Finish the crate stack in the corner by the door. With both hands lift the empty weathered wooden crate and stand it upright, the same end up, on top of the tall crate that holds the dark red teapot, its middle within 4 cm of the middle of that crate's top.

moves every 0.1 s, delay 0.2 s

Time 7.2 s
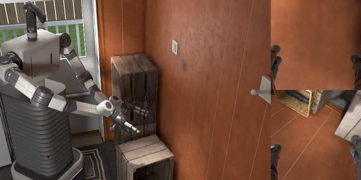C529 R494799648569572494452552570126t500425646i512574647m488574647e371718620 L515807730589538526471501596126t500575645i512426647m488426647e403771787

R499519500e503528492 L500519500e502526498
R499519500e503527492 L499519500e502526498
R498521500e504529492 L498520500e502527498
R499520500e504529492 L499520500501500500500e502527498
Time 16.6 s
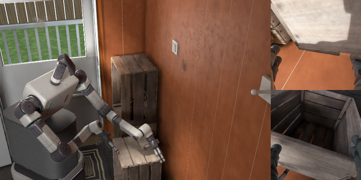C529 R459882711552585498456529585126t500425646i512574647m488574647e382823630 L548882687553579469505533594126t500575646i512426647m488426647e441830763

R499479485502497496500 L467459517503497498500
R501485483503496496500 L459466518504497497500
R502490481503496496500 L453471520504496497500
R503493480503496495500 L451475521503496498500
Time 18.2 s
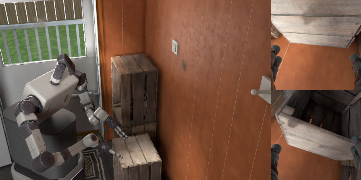C529 R465872681570568522446529579126t500425646i512574647m488574647e363814597 L477849716572570500489512599126t500575646i512426647m488426647e400838799

R512499476503499495500 L462536492511495482500e489505489
R512499478502500495500 L471541487511495481500e495508479
R511498481502501496500 L481541485510496482500e498510472
R509498483502502496500 L487541484510496483500e499511467
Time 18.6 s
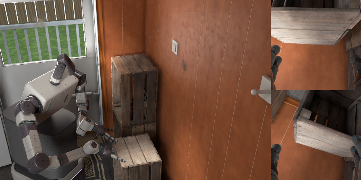C529 R470872671574561527447529579126t500425646i512574647m488574647e358813593 L458860716584552515482501598126t500575646i512426647m488426647e391839799

R509497485502503496500 L493539486509497484500
R508497486502503497500 L497537487509497485500
R507495486503502497500 L503534489508497486500
R507495486503503497500 L509532490507497486500
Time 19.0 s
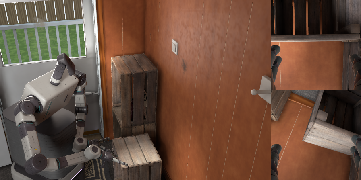C529 R475871664578556527450530582126t500425646i512574647m488574647e355814593 L453877710593526526475493597126t500575646i512426647m488426647e391843786

R506496488504503498500 L516530492506498487500
R506494489504503498500 L524527495505498488500
R504492489505504498500 L536523498505499489500
R503492491506505498500 L545517501504499490500
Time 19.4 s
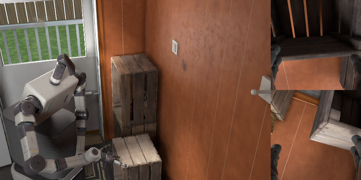C529 R478870658581552526455528585126t500425646i512574647m488574647e352816593 L456890705595503532469489594126t500575646i512426647m488426647e394845770

R503492492506505498500 L552510504502499492500
R503495493505504498500 L554505506501500493500
R504499495504503498500 L551500506501500494500
R506503497503502498500 L546496506500500494500
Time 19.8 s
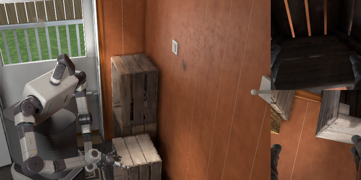C529 R480867653584548525461522589126t500425646i512574647m488574647e349818595 L474898705593486533465489593126t500575646i512426647m488426647e403844755

R507507499501501498500 L537492504499499496500
R508509500499500498500 L529490504499499497500
R507511501498499498500 L521488503499500497500
R506509502498499498500 L515488503499500498500
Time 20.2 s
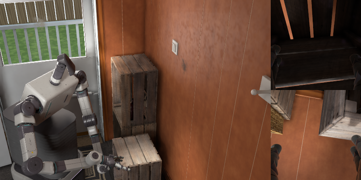C529 R482869652586545525464519591126t500425646i512574647m488574647e348822598 L493897707591477534464491593126t500575646i512426647m488426647e414840745

R503506501 L507492502
hold
hold
hold
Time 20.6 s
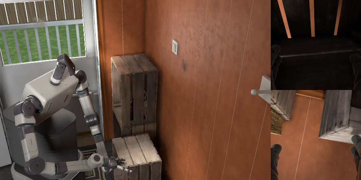C529 R485873652587543525464521591126t500425646i512574647m488574647e348825603 L500893708591475534463493593126t500575646i512426647m488426647e417839745

hold
hold
hold
L499497502
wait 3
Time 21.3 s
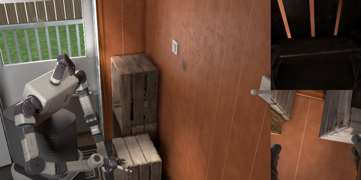C529 R485873652587543525464521591126t500425646i512574647m488574647e348825603 L500893708591475534463493593126t500575646i512426647m488426647e417839746

R500497501 L499495500
R500494501 L499492500
R499492501 L500487501
R499490501 L500481502
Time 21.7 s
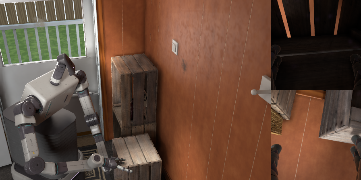C529 R485873652587543525464521591126t500425646i512574647m488574647e349825603 L500892708591475534463493593126t500575646i512426647m488426647e417839747

R500484501 L500472502
R500476501 L501457501
R498463502 L501443500t500502499
R497457503 L499442501m500502501
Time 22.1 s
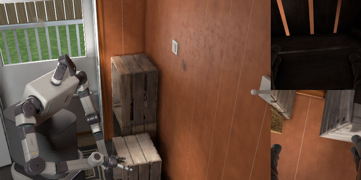C529 R485869652587544524464521591126t500425646i512574647m488574647e349823600 L500887709591477535463493593126t500574646i512426647m488425646e417841756

R497458503 L500442501t500503499
R499457503 L501444501t500504499m500504502e511495521
R499454504 L500443502
R498453505i500502500e512474486 L499445503t500504498
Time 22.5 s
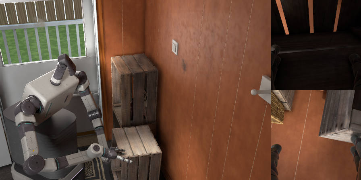C529 R485851653587543525464521591126t500425646i512573647m488574647e352814592 L500867710591477534463491593126t500573646i512426647m488424646e418841770

R497453505e512474487 L498445504t500504498m500504501
R498454505e512476490 L499446504
R497461505i500502499e510480493 L499451504
R497468505e509484495 L499457504
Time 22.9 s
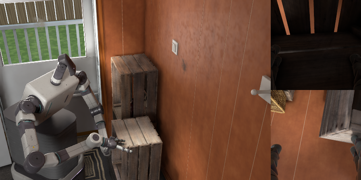C529 R485831655587543525464521591126t500425646i512573647m488574647e356803585 L500848712591477534463492593126t500575646i512426647m488426646e422839779

R498477504 L499466503
R499484503 L499474502m500503502
R498491501 L499482501
Ri500503498
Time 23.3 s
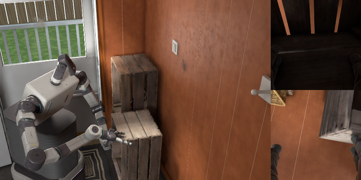C529 R485819657587544525464521591126t500425646i512573647m488574647e359795582 L500835713591477534464492593126t500575645i512426647m488426646e424837784

hold
hold
Ri500503499 L500490500
hold
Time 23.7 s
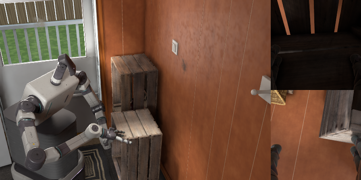C529 R485817657587543525464521591126t500425646i512574646m488574647e359794582 L499834713591477534464492593126t500575646i512426647m488426647e424837785

R498499500 L500488500
R499495500i500503499e500498504 L500485500m500504501e500496495
R499489501499500499500e498494506 L500480500499499497500e495491493
R498483501i500503499e496488508 L499475500e492485492
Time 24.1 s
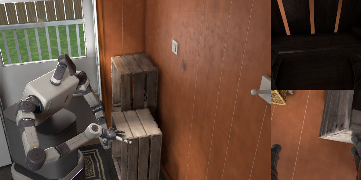C529 R485817657587543525464521591126t500425646i512574646m488574647e359794582 L499833713591477534464492593126t500575646i512426647m488426647e424837785

R497482501499499499500e495483509 L498472500e492480492
R498480500e494478510 L499470500t500502499m500503501e492475492
R498478500e494474511 L500467499e491472492
R498475500499500499500e495472510 L500464499499500498500e492471492
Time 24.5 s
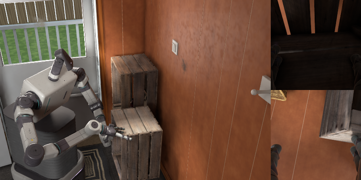C529 R485809657587542525464522591126t500425646i512574647m488574647e358789584 L500826713591476534463493593126t500576645i512426647m488426647e420832784

R498474500e496472510 L499463500t500501499e493472492
R498476500499500500500e496472510 L499465500e494472492
R498479500e496473510 L499468500e495471492
R498480500i500504499e496474511 L499470500500499498500e495471492
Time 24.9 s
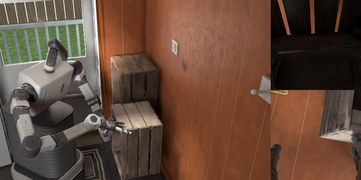C529 R485798657587542525464522591126t500425646i512574647m488574647e355777588 L500815713591476534464494593126t500576645i512426647m488426646e416820782

R498480500e496475510 L499469500t500500501m500502501e496471492
R498481500e497475510 L499470499e496471492
R498481500i500503498e497475510 L499469499e496472492
R498482500e498476510 L499470500e496472492
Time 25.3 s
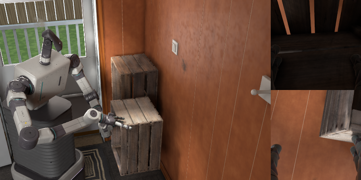C529 R485788657587542524464522591126t500425646i512575647m488574647e352765591 L500805713591476534463494593126t500576645i512426647m488426646e413808781

R498481500e498475510 L499469500e497472493
R498481500e498475510 L499470500t500501499m500503502e497471493
R498479500i500502499e498474510 L500467500e498471493
R497481500i500501499e498475510 L499468500m500504502e497472493
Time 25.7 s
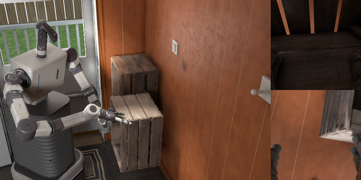C529 R485780657587542524464522591126t500425646i512575646m488574647e350754594 L500797713591476535463494593126t500575646i512426647m488425646e410797779

R497482500e499476510 L499470499t500502499e498473493
R498482500i500502500e499476510 L500471499e498472492
R498480500e499475509 L500469499t500502499e498472493
R497480500i500502500e499475509 L499469500e498473494
